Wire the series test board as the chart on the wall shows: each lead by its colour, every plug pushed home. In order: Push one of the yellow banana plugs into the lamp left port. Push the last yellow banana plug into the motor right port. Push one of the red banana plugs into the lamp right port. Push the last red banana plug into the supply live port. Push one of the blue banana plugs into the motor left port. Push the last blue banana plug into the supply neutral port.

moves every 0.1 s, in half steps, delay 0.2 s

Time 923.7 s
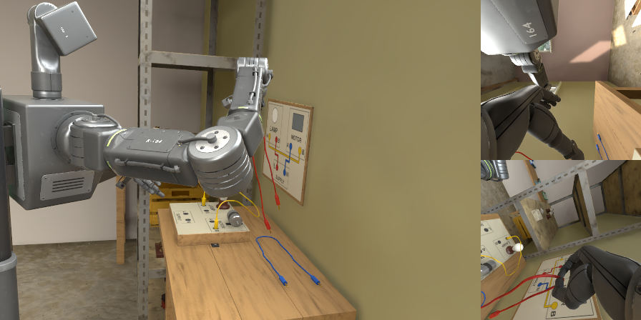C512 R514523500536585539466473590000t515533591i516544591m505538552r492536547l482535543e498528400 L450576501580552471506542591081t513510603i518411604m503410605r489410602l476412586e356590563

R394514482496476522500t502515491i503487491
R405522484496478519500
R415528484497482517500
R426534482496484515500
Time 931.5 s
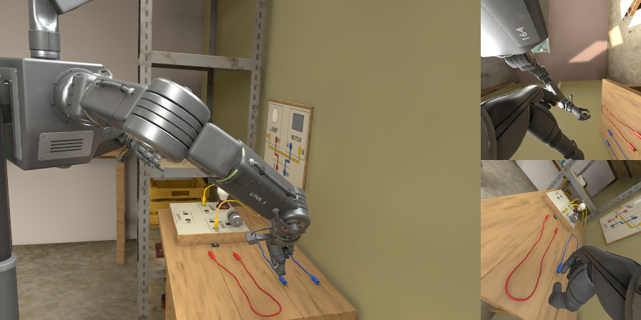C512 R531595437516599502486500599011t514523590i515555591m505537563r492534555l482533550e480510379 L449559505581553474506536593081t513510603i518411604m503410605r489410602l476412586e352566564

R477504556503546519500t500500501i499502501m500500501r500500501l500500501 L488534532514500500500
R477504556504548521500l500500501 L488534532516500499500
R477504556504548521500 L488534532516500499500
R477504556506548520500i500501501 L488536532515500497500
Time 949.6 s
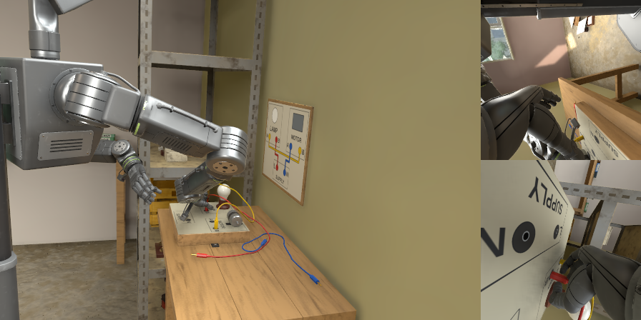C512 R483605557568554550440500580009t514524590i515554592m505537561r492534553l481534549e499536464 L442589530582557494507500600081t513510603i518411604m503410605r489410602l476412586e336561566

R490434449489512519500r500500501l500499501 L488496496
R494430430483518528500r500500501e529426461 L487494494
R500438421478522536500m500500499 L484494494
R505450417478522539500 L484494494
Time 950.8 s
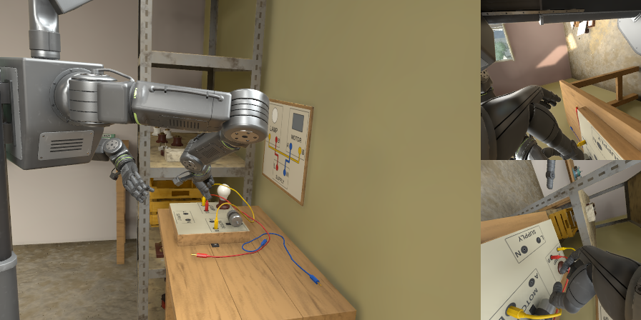C512 R484588527541590515465500594009t514524590i515554592m505537562r492533555l482533550e508513441 L436587528582557494507500600081t513510603i518411604m503410605r489410602l476412586e331558566

R519508425489524545500e489502416 L481498493
R521512426491524544500e485512416 L481498493
R521516426492524546500e481518417 L481498493
R521520426494524545500e478520423 L482498495
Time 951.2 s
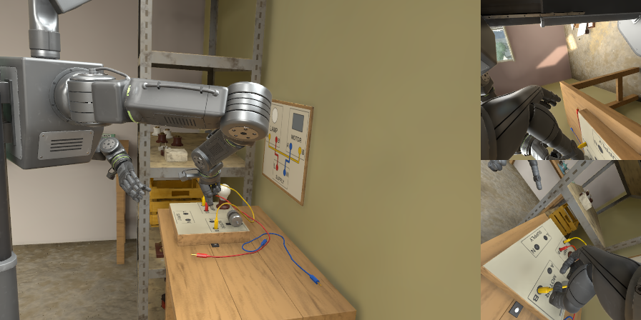C512 R487589514518598504478500597009t514524590i515554592m505537562r492533555l482533550e508510428 L433587527582557494507500600081t513510603i518411604m503410605r489410602l476412586e328557566

R519526425495524547500e477516429 L482500495
R519532427497522545500e474522433 L484502494
R519542427499522546500 L484504494
R520552429501522545500 L484508494
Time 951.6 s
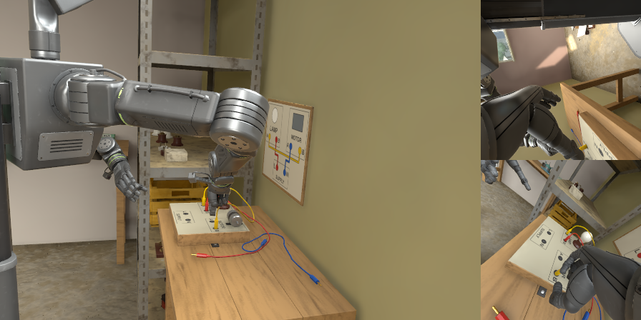C512 R490592502493600499491500600009t514524590i515554592m505537562r492533555l482533550e505513415 L430587526582557494507500600081t513510603i518411604m503410605r489410602l476412586e326555566

R520562436502522539500 L488508496
R516566448502518532500 L491508497
R509562467502512521500 L494508499
R504552481501506512500
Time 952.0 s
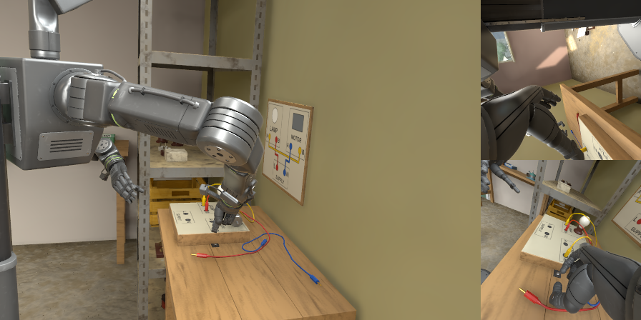C512 R493600491469595501503500600009t514524590i515554592m505537562r492533555l482533550e501517406 L428588525582557494507500600081t513510603i518411604m503410605r489410602l476412586e324554565

R500532493 L497504499
hold
R499504498
hold
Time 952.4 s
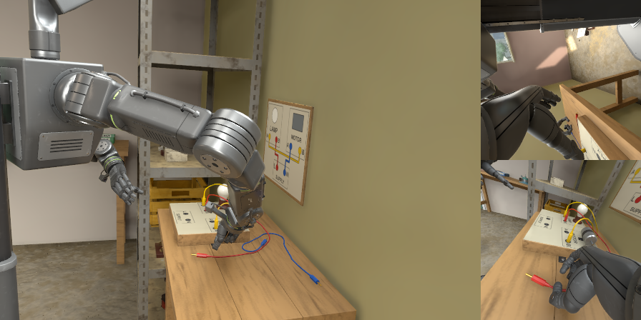C512 R494609487460591503508500600009t514524590i515554592m505537562r492533555l482533550e500522406 L428589525582557494507500600081t513510603i518411604m503410605r489410602l476412586e323555565

hold
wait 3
R496498501
hold
hold
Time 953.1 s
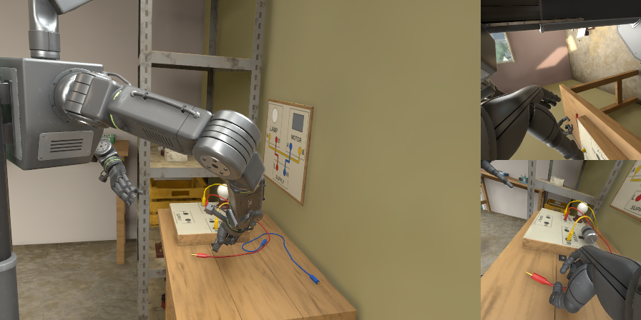C512 R494609487460591503508500600009t514524590i515554592m505537562r492533555l482533550e500522407 L428589525582557494507500600081t513510603i518411604m503410605r489410602l476412586e323555565

hold
R494502502
R488506501
R479516502
R471522503
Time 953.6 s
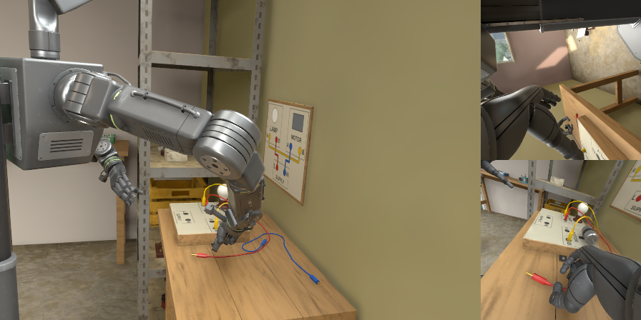C512 R494609487460591503508500600009t514524590i515554592m505537562r492533555l482533550e500522407 L428589525582557494507500600081t513510603i518411604m503410605r489410602l476412586e323555565

R466530503
R468532502
R474532501500498500500
R482526502
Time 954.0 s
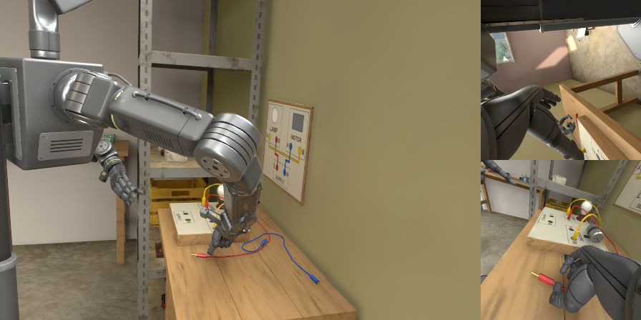C512 R490613487460591503508500600009t514524590i515554592m505537562r492533555l482533550e501524408 L428589525582557494507500600081t513510603i518411604m503410605r489410602l476412586e323555565

R488520501
R494514499
hold
hold
